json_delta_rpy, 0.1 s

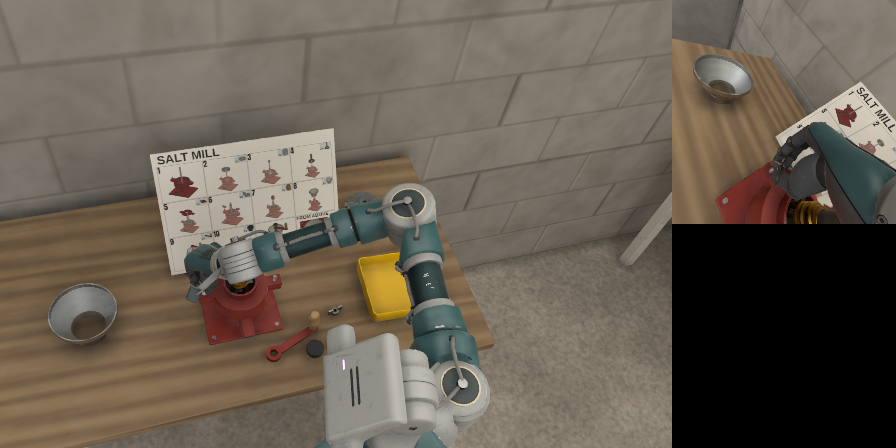R 598 -35 904, 0 0 -100, 99 16 0, 8, tips 15 34 124, 24 56 126, 6 58 125, -10 41 57, -22 41 52. Base. Camera -87 302 2153, 42 -43 -80, -61 -78 10

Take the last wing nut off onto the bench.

{"arm": {"position": {"x": 0.2, "y": -0.4, "z": 0.5}, "grip": 0.00}}
